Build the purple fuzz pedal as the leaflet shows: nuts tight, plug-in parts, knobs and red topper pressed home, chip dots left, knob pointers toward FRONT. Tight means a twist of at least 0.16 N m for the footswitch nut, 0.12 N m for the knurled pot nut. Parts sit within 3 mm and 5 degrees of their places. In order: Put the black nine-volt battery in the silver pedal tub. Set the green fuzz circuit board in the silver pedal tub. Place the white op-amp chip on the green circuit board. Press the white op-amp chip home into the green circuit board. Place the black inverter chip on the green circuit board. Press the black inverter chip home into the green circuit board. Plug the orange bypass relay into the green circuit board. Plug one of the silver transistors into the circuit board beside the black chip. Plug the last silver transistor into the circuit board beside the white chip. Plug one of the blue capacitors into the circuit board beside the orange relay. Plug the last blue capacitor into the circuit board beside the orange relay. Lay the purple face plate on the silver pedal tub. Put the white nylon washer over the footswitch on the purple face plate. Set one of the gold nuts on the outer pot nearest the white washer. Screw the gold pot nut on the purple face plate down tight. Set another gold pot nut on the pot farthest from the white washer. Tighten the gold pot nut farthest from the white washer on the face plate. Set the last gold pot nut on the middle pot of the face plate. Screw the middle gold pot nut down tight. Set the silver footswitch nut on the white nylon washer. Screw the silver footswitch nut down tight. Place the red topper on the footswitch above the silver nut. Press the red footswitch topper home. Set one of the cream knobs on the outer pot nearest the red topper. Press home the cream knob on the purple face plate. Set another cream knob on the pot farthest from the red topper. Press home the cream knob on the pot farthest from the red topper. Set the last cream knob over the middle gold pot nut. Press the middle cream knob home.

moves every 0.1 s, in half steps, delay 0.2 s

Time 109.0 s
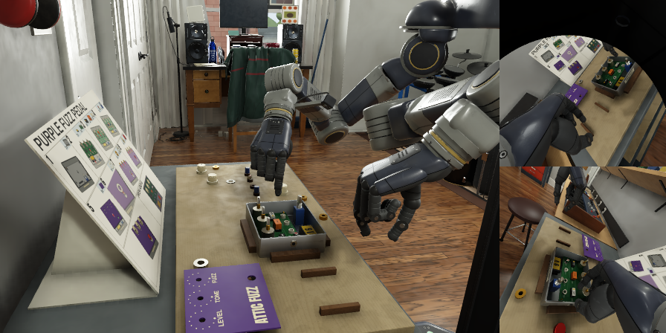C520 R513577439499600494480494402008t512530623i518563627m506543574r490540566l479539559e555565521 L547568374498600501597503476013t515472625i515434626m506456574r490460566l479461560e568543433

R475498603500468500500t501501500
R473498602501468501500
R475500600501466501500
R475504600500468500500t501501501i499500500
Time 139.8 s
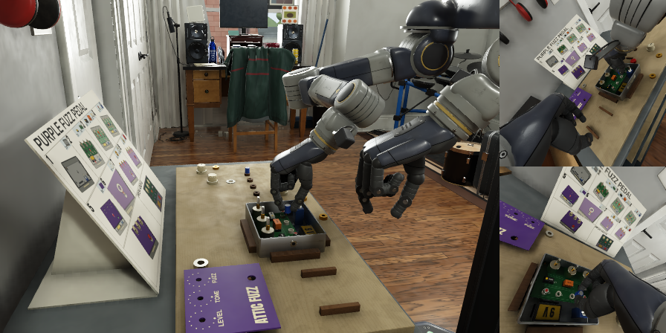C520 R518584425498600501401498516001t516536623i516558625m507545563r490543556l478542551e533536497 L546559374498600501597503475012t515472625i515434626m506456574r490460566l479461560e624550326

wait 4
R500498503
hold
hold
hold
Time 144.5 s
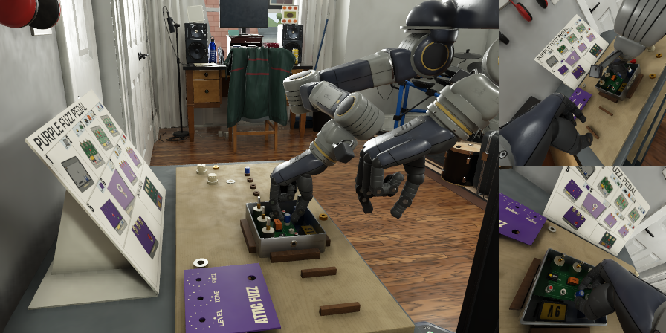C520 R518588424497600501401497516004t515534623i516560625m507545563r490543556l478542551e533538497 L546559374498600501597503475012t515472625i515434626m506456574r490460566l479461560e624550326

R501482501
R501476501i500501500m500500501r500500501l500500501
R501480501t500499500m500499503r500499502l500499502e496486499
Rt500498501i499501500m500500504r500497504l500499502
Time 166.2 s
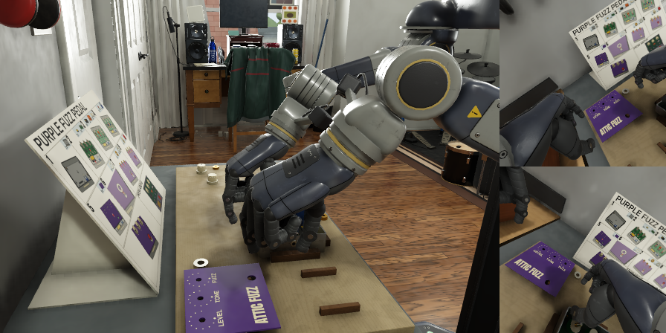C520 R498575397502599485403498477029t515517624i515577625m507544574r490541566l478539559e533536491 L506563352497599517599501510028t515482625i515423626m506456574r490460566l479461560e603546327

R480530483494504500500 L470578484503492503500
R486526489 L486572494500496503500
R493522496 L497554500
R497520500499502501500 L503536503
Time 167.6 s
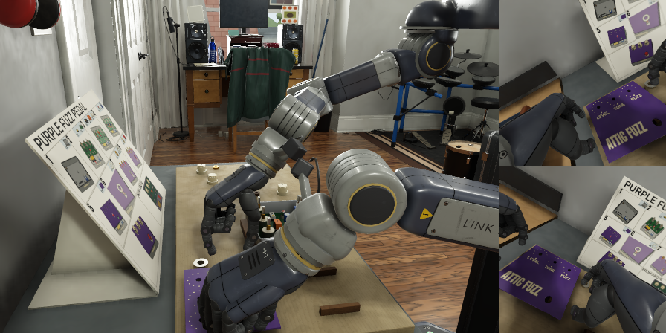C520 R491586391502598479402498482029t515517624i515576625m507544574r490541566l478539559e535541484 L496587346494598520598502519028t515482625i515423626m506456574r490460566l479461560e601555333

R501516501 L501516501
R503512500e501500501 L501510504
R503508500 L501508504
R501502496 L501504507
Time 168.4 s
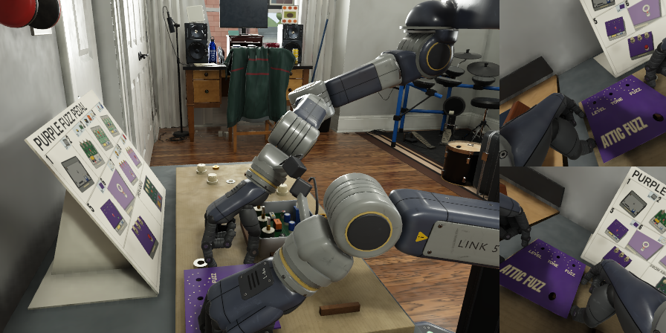C520 R491593390502598480402498482029t515517624i515576625m507544574r490541566l478539559e536543483 L496593348494598520598502519028t515482625i515423626m506456574r490460566l479461560e602558335

R504496493t502501501 L498498513
R504496493
Rt503501501 L501498510t504501500i501501500
R506496494497498500500t504501500
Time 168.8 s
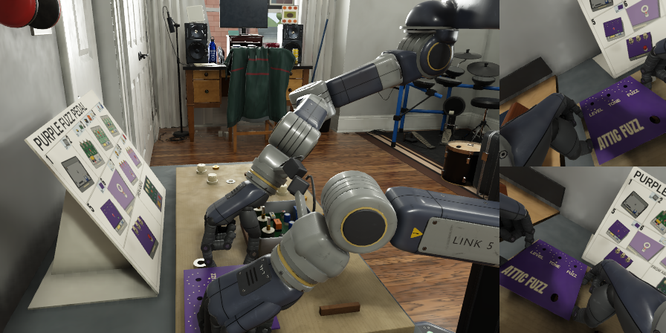C520 R491593389502598480402498483029t513517624i514576625m507544574r490541566l478539559e536543481 L495593349494598520598502519028t512482624i514423626m506456574r490460566l479461560e601558335

Li501502499
Rt505501500 L501496510t505502500
R506488494i502500500 L501488510t506502500
R506478494t506501500 L501478510i502501500
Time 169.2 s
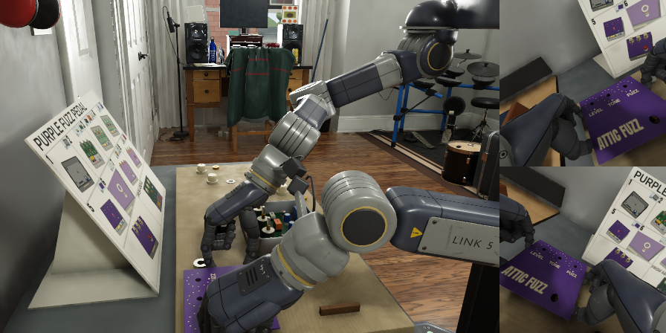C520 R491593389502598480402498482028t513517625i514576625m507544574r490541566l478539559e536543481 L495593349494598520598502519028t512482624i514423625m506456574r490460566l479461560e601558335

R506462494 L501464513t506501500
R506450497 L503452514e489476489
R513436507t507502500 L507438524t507501501
R520430520e487474524 L514432540t505500501
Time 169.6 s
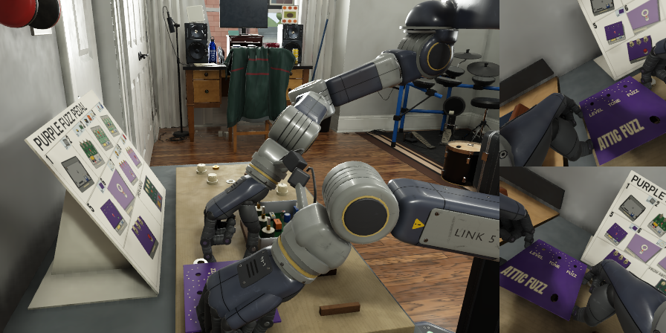C520 R491589389502598480402498483028t513517624i515576625m507544574r490541566l478539559e536541481 L496589349494598520598502520028t513483624i515424625m506456574r490460566l479461560e601557335

R529442541e487480544 L523442561t503494500i501505500m500500499r500500499l500500499
R537460558i502500500 L532462578t502489499i501510499m500500497r500500497l501500497
R542476568t507501500 L537478587t503490499
R542488571 L539490591t503495499i501507499m500500497r500500497l501499497
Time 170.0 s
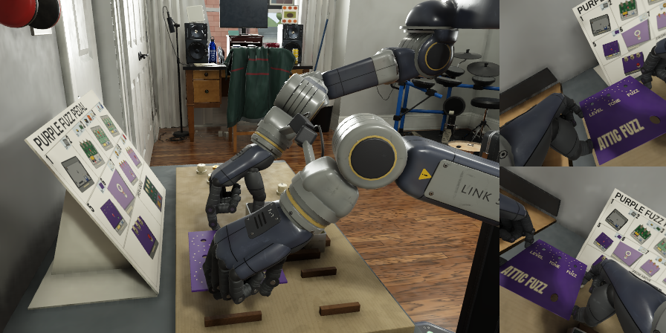C520 R494576395501598480402498483028t514517624i515576625m507544574r490541566l478539559e533537488 L498577354494598520598502520027t513482624i515424625m506456574r490460566l478461559e600552332

R543494573 L539494591t504500500i501502500m500500497r500500497e493508510
R544496571 L539496591t504502500i501501500m500500497r500500497l500500498e490506510
R544498571i501500501 L540498590t504502501i501500501m500500497r500499498l500499499e486510514
R543498573 L540500590t504502501i501499501m500500499e480512517
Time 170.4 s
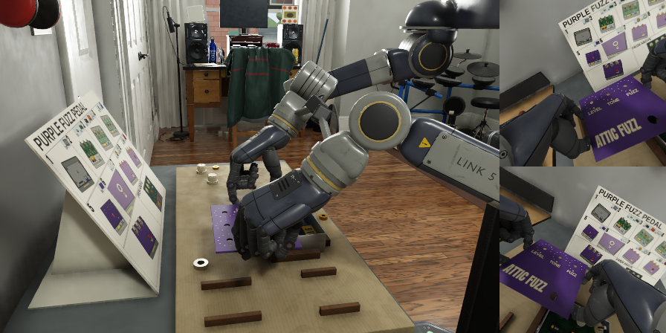C520 R502573411501598479402498483028t515517624i515576625m507544574r490541566l478539559e534540504 L506574371494598520598502520020t511477623i514428625m506456570r490460562l479460556e600555333

R542498571e526512570 L540498590t504502501m500500501r500499501l500500501e476510518
R543500570t505501500e532510567 L539500588m500500503r500500502l500501502e473508521
R537504561e533512560 L534504578t505503501r500500502
R532510547e532514547 L529510564i501500500m500500502r500500502l500500502
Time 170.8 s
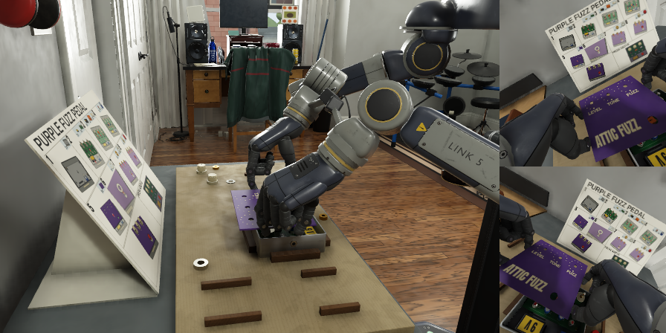C520 R510573428501598479402498483028t515517624i515577626m507544574r490541566l478539559e540544520 L514574388494598520598502520022t510478624i514426626m506456568r490459560l479460555e597557336

R522518526i502499500 L519518543m500500502
R513520507 L510520524r500500501
L504512516i501499500
R507502493 Lm500500501r500500501
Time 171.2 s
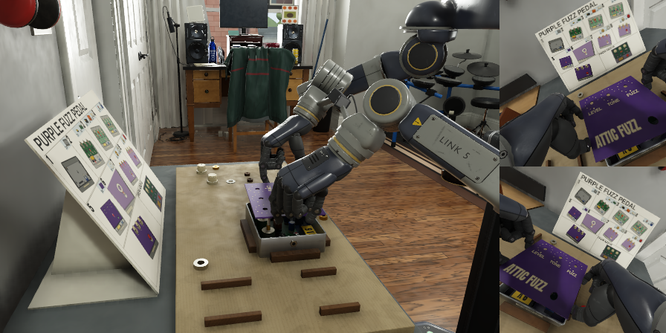C520 R516576440501598479402498483028t515517624i515577626m507544574r490541566l478539559e547547531 L519576400494598519598502520023t510479624i514426626m506456571r490459563l478460557e595560340

Ri502499499
L504498510t505503500l501500501
Rt504501500 L504498510m500500501
R504500493497494500500 L508498511500498500500
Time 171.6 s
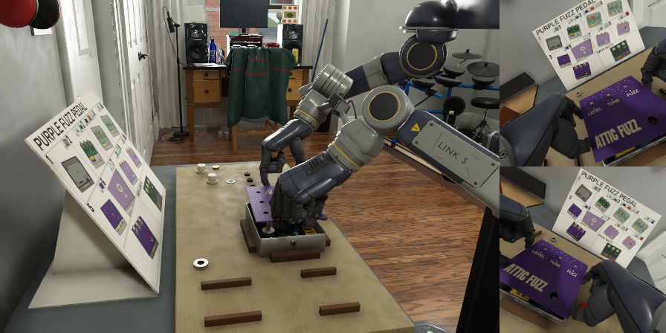C520 R516578440502598480402498483028t516517624i515576625m507544574r490541566l478539559e548548532 L519578400494598520598502520023t510479624i514425625m506457572r490459564l478460558e595561340

R504502496496490499500 L513500513500494500500
R506504497i502500501 L511502514500496500500
R506506494 L507504513
R506508492 L504508510
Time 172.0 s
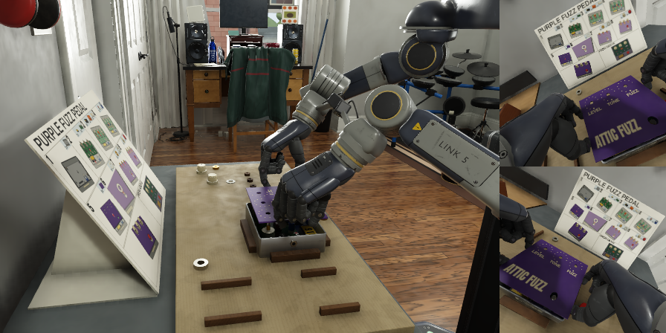C520 R516578441503598479402499480028t515517624i515576625m507544574r490541566l478539559e549548533 L521579401494598519597502523023t510479623i514425625m507457572r490459564l479460558e595561341

R506510492 L503512509
R506512492i502499500 L501512510
R506512494 L501512510
R507508493 L503510509
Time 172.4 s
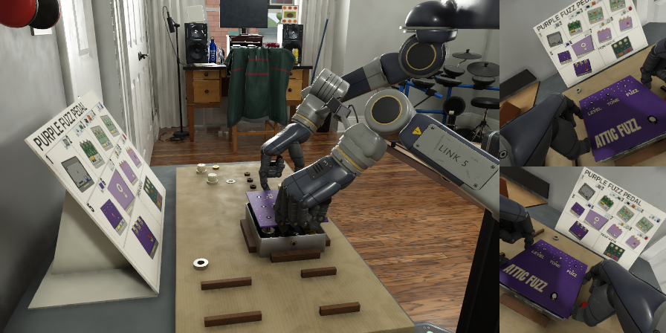C520 R516581441503598479402499479028t515517624i515577625m507544574r490541566l478539559e550549534 L521581401494598518597502523023t510479623i514425625m507457572r490459564l479460558e596562341

R506506492 L503506509
R504504493 L501504510
R504504493t504501500 L501504510
R506502492 L503502509
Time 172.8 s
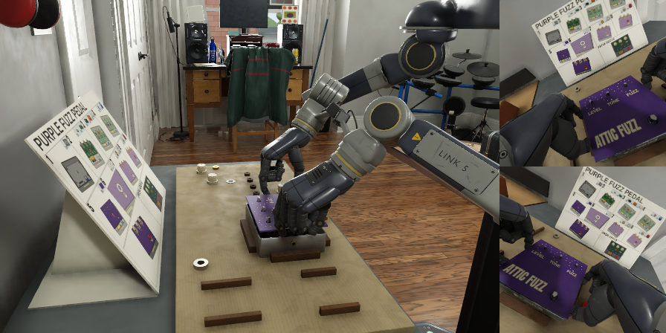C520 R516583441503598479402499479028t515517624i515576625m507544574r490541566l478539559e551550534 L521583401494598518597502523023t510479623i514425625m507457572r490459564l479460558e597563342

R507500490 L504500507
R509500492 L506500509
R509500494 L506500511
R507500496 L504500513
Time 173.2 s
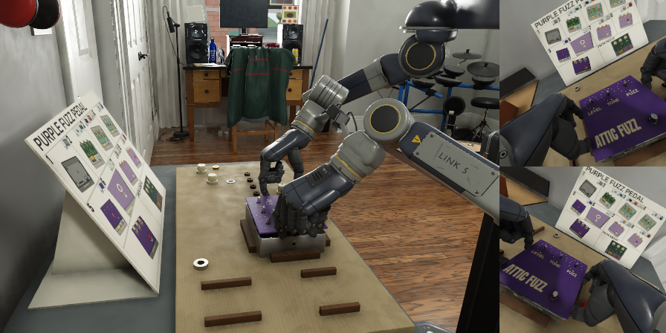C520 R516583441503598479402498479028t515517624i515576625m507544574r490541566l478539559e551551534 L521584401494598518597502523023t510479623i514425625m507457572r490459564l479460558e598564342

R504500496 L500500511
R504498493t503500500
R503500492 L500500508
hold
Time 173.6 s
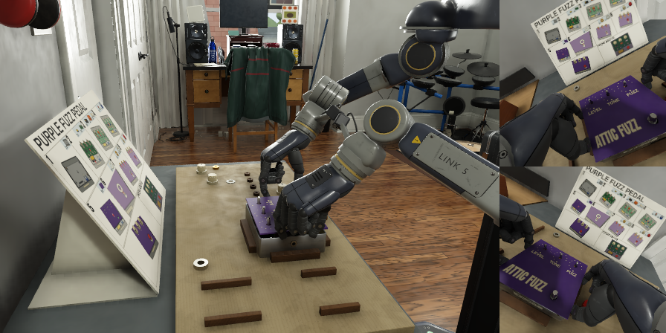C520 R516584441503598479402499479028t515517624i515576625m507544574r490541566l478539559e551551534 L521584401494598518597502523023t510479623i514426625m507457572r490459564l479460558e598564342

R507502493 L504502510
R509504492 L504504510
R507504493e497496497 L504506510
R507504493 L503506509
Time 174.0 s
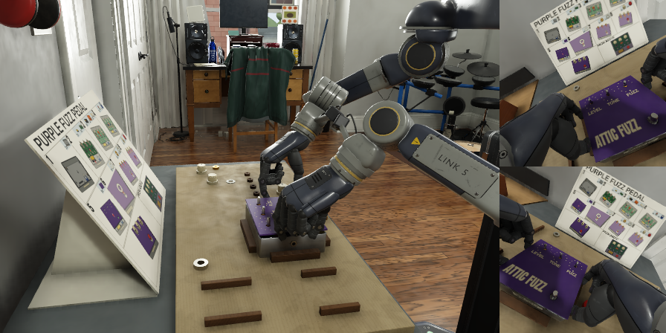C520 R516585441503598479402499479028t515517624i515576625m507544574r490541566l478539559e551551534 L521585401494598518597502523023t510479623i514425625m507457572r490459564l479460558e598564342

R506504492i502499501 L503506509
R506504492
L503504511
Rt503501501
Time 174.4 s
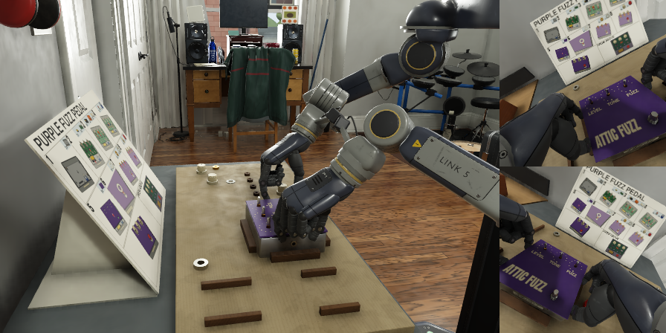C520 R516585441503598479402498480028t515517624i515576626m507544574r490541566l478539559e552551534 L521585401494598518597502523024t510479623i514425625m507457572r490459564l479460558e599565342

hold
R507502493i502500500
Rt503501500
R506502494 L503502509
R504500501 L504502501
R503500509 L506500494e509496492
R501496516500498500500i501499499 L506496486e510494487
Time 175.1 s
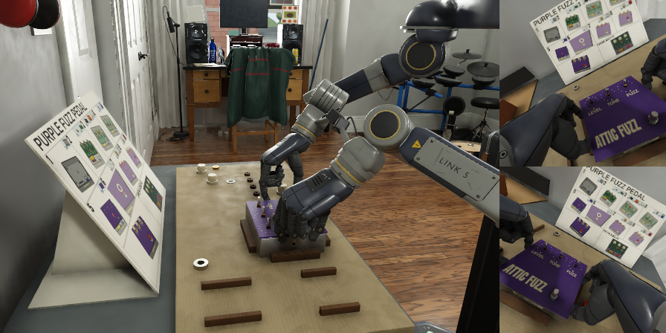C520 R516586441503598479402498479028t515517625i515576626m507544574r490541566l478539559e552551534 L521586401494598518597502523024t510479623i514425625m507457572r490459564l479460558e599565342

R500490520t500500499 L507488482e509494489
R498474521t498500500i499500500 L506474480t501502501i500499500m500500502r500500502l500501501e503488489
R498462518i498501501 L504462482e494482489
R498456516t498499500i498501500 L503458486t500501500r500501501e487480487
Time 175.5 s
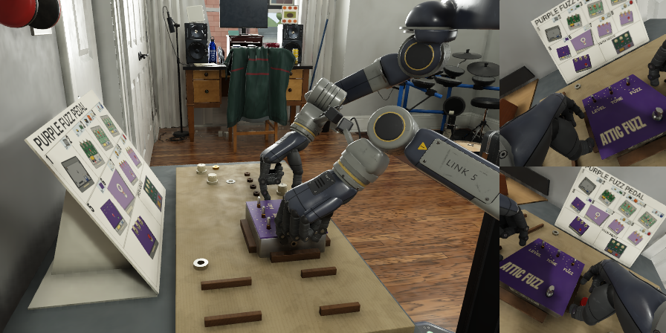C520 R515585444503598478402498478027t518518625i517575625m507544574r490541566l478539559e553551537 L522585398494598519597502522026t515481624i515425625m506457573r490459564l479460558e601564340

R500460511i499500500 L503460492e485480490
R501474504 L503474494
hold
hold
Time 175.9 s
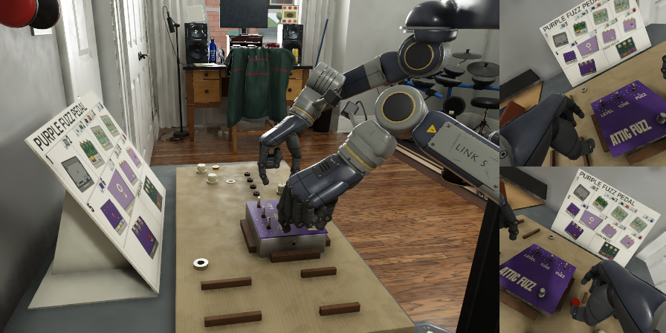C520 R515576447503598478402498478028t515517625i515576625m507544574r490541566l478539559e553546540 L522577395494598519597502522028t515483624i515424625m506457574r490460566l479461559e599560338

R501500501
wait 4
L501500499
hold
hold
hold
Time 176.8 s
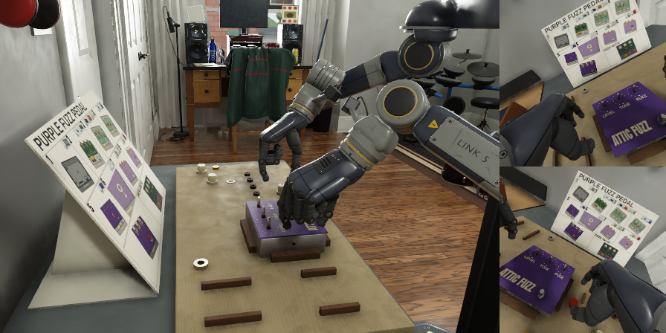C520 R515575447503598478402498478028t515517624i515576626m507544574r490541566l478539559e552546540 L522576395494598519597502522028t515483624i515424625m506457574r490460566l479461559e599560337

Ri500502500
Rt500493501i500509501
Rt500483501i500519501
Rt500476499i500524498
Rt500479498i501518497
hold
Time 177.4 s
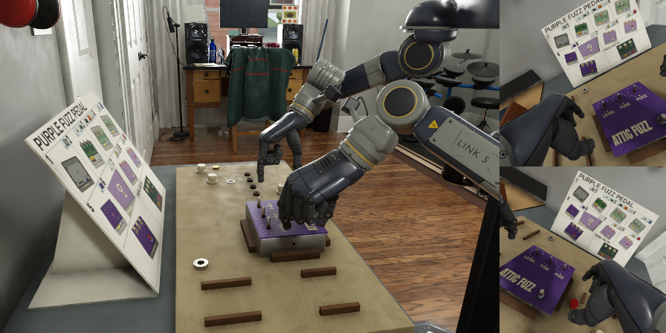C520 R515575447503598478402498478048t515505626i515592627m507544574r490541566l478539559e552546540 L522576395494598519597502522028t515483624i515424625m506457574r490460566l479461559e599560337

Rt500495499
hold
Rt500499500
R494498511501508501500t500508501i500492501 L504488499
R484498530503522500500t500512501i500489501 L510468493499504499500
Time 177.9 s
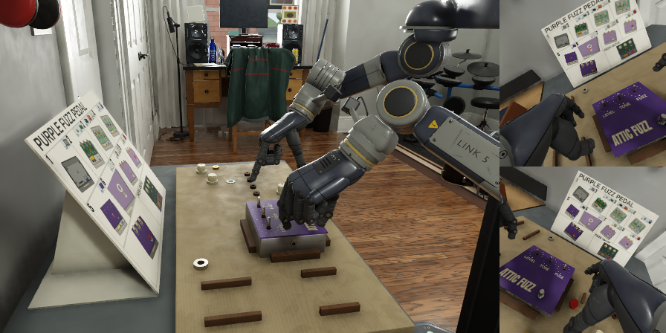C520 R515575447503598478402498478072t515488623i515605624m507544574r490541566l478539559e552546540 L522576395494598519597502522028t515483624i515424625m506457574r490460566l479461559e599560337

R470498549507536499500t500513501i500488501 L526458481494514500500
R457498567511550497500t500510497i499487491e489486497 L547460462489528500500
R451498579513558496500t500511490i500487486e486482497 L563470447486536500500
R448498581513562496500t501512483i501489484e483484491 L570484443483540500500
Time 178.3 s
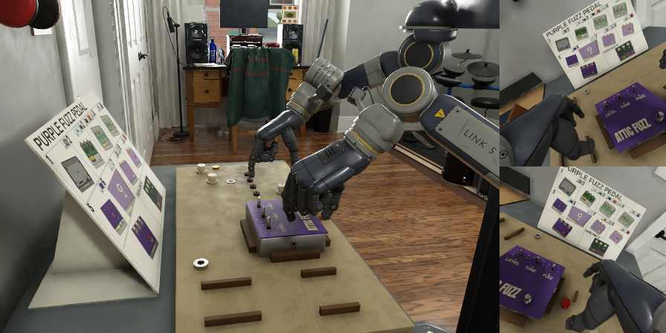C520 R511575453500598481400499494054t515500624i516594625m507544574r490541566l478539559e553546540 L525570392495598517598502518028t515483624i515424625m506457574r490460566l479461559e600557335

R448502581513562496500t501509486i502490491e483490486 L567496446484538501500
R447506580511560494500t501511491i501492496e483492483 L560500453486532503500
R448518579510558493500t500503497i500497499e483492483 L544502465489524503500
R452534574509556492500t500505499i500498500e486498483 L529508478492518500500
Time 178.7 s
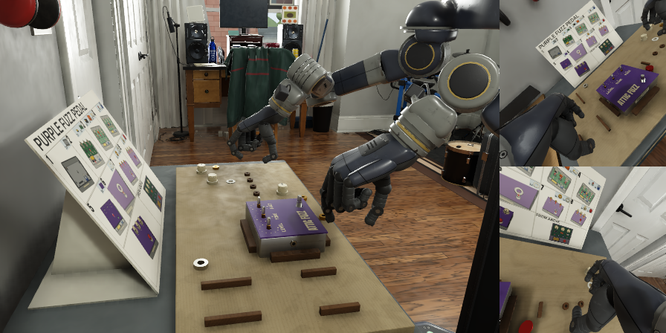C520 R499575471497600491408501539030t516515609i516576609m507544574r490541566l478539559e550543538 L539567380498600507599503489028t515483624i515424625m506457574r490460566l479461559e618555329

R461546560507544493500t499501499i500497499 L516510487496510499500
R477556536504526496500t500508498i501491497m500500497r500500498l501500498
R491554517501512499500t500501500i500499500m499500500r500499500l501500500
R499542507t501506499i501494498m500500499r500500499l500500499
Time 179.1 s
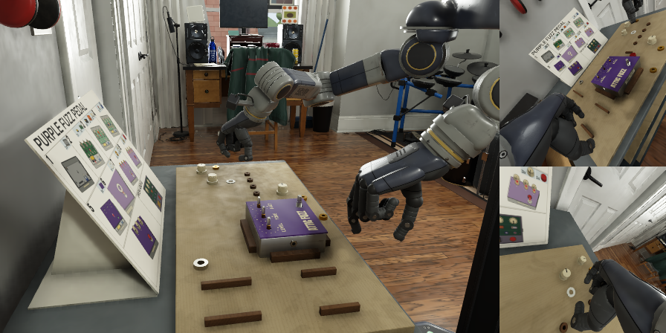C520 R488582487501600497431503572022t516521606i517571608m507544574r490541566l478539559e547543535 L546568374498600501597502475028t515483624i515424625m506457574r490460566l479461559e629555329

R501524501t500498501i499504501m500500502r500500501l500500501
R501508499500500500500t500498501i499504501m500500501
hold
R503500500
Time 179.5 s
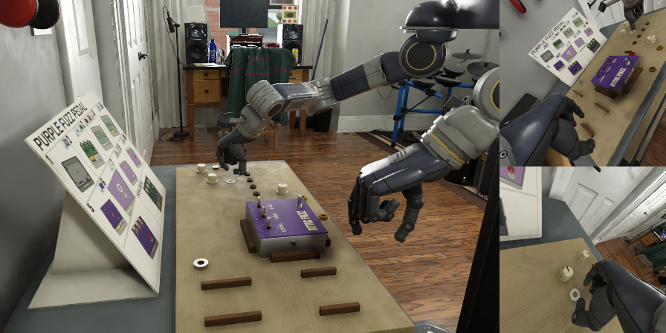C520 R487592489501600498435503576014t517526605i518566606m506544573r490540565l479539559e549547534 L546568374498600501597502475028t515483624i515424625m506457574r490460566l479461559e629556330

hold
hold
R500504500501500501500
R500510500
R500516500
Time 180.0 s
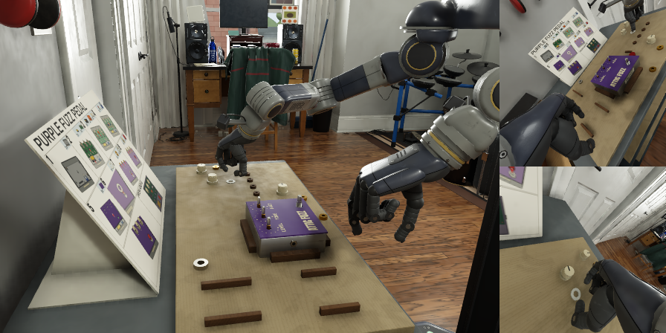C520 R487592489502600498435503576020t516523606i517571607m506544574r490540566l479539559e549547534 L546568374498600501597502476028t515483624i515424625m506457574r490460566l479461559e629555330

R501518501e500502497
R503516500
R501514501
R501510501
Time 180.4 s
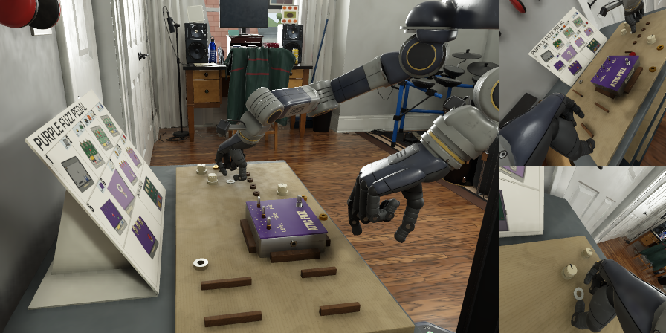C520 R487596489501600498435502576020t516523606i517571607m506544574r490540566l479539559e549548533 L546568374498600501597502476028t515483624i515424625m506457574r490460566l479461559e629555330

R501506501
hold
hold
hold
